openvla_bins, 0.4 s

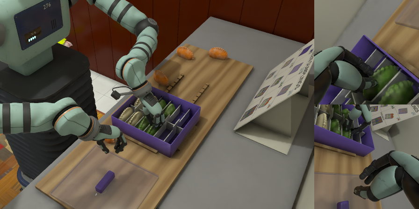R -130 127 908, -1 73 69, 94 -22 24, 15, tips 13 26 105, 18 53 106, 3 53 105. L -13 65 1055, 0 72 70, -80 -42 43, 2, tips 13 -33 105, 18 -47 106, 4 -47 106. Base. Camera 842, 1 -73 -68

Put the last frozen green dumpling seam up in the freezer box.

128 128 128 128 128 128 46 128 128 128 128 128 128 128 128 128 128 129 129 128 128 128 33 128 134 128 128 123 128 128 123 128 128 128 128
